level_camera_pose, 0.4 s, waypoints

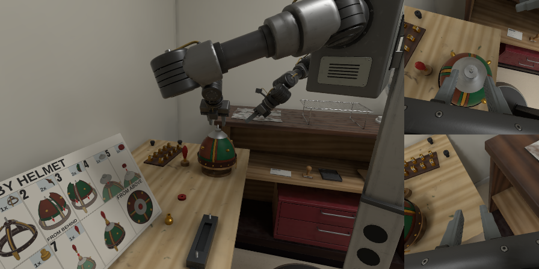R 247 337 1215, -61 72 34, 49 0 87, 29. L 68 285 980, 15 79 60, 97 0 -25, 44. Base. Camera 524, 0 33 94, 100 -1 0
R562584554439572534549500587029 L517571495515579560597500475044 B500500500

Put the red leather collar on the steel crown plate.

L517569494515579560597500475044
